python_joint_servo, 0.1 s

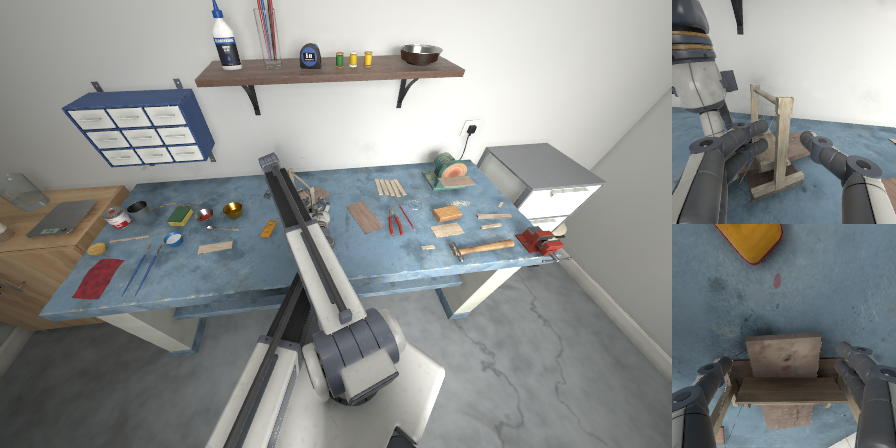R joints 28 90 255 -11 -84 -16, 644 -540 44, -1 -21 -98, 98 -20 3, 114, tips 0 -66 145, 12 65 147, -12 65 147. L joints -64 75 244 62 27 32, 517 -567 116, 76 -64 -2, -64 -76 2, 34, tips 0 26 146, 12 -25 146, -12 -25 146. Torso joints 580. Camera 10 -64 750, 41 -53 -74, -79 -61 0
right.servo_j([0.489, 1.563, 0.255, -0.194, -1.473, -0.276])
right.gripper.move(0.114)
right.move_thumb(0.000, -0.066, 0.145)
right.move_index(0.012, 0.065, 0.147)
right.move_middle(-0.012, 0.065, 0.147)
left.servo_j([-1.120, 1.315, 0.244, 1.087, 0.477, 0.559])
left.gripper.move(0.034)
left.move_thumb(0.000, 0.026, 0.146)
left.move_index(0.012, -0.025, 0.146)
left.move_middle(-0.012, -0.025, 0.146)
torso.move(0.580)

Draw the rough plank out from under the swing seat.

right.servo_j([0.489, 1.560, 0.256, -0.194, -1.470, -0.276])
right.gripper.move(0.107)
right.move_thumb(0.000, -0.061, 0.146)
right.move_index(0.012, 0.062, 0.148)
right.move_middle(-0.012, 0.062, 0.148)
left.servo_j([-1.117, 1.316, 0.246, 1.086, 0.475, 0.559])
left.gripper.move(0.027)
left.move_thumb(0.000, 0.021, 0.145)
left.move_index(0.012, -0.022, 0.145)
left.move_middle(-0.012, -0.022, 0.145)
